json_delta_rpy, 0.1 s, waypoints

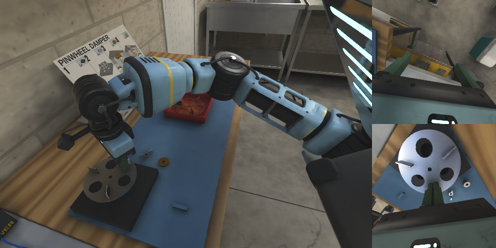R 624 -222 101, 0 0 -100, 75 -66 0, 2. L 422 192 166, 0 0 -100, 0 100 0, 110. Base. Camera 414 64 510, 10 -74 -67, -99 -10 -4

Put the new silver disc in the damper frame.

{"right": {"position": {"x": -2.3, "y": -0.6, "z": -8.7}, "rotation": {"roll": 0.2, "pitch": -0.2, "yaw": 0.0}, "grip": 0.00}, "left": {"position": {"x": -0.2, "y": 0.1, "z": 0.1}}, "base": {"forward": 0.4, "left": 0.3, "turn_left": 0.0}}
